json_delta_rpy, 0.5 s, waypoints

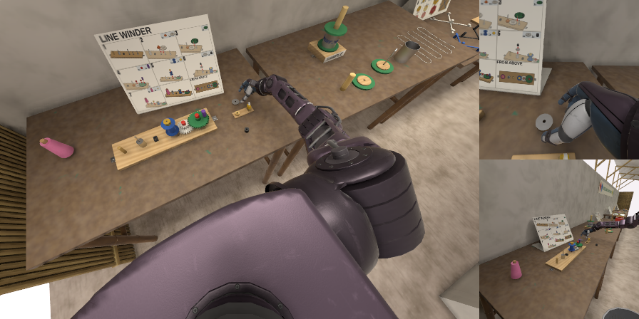R 607 -331 47, 25 56 -79, 92 -40 0, 38, tips 13 5 105, 13 73 106, 5 37 62, -9 34 56, -18 33 50. Base. Head -30 66. Camera 103 -33 631, 35 -20 -91, -50 -87 0

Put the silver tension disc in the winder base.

{"arm": {"position": {"x": 8.3, "y": 19.5, "z": -24.6}, "rotation": {"roll": -0.6, "pitch": -0.2, "yaw": -0.5}, "grip": 0.25, "thumb": {"thumb_x": 0.0, "thumb_y": 4.8, "thumb_z": -0.7}, "index": {"index_x": 0.5, "index_y": -3.9, "index_z": -0.8}, "middle": {"middle_x": 0.0, "middle_y": 0.0, "middle_z": -0.2}, "ring": {"ring_x": 0.0, "ring_y": 0.0, "ring_z": -0.1}, "little": {"little_x": -0.2, "little_y": -0.2, "little_z": 0.5}}}
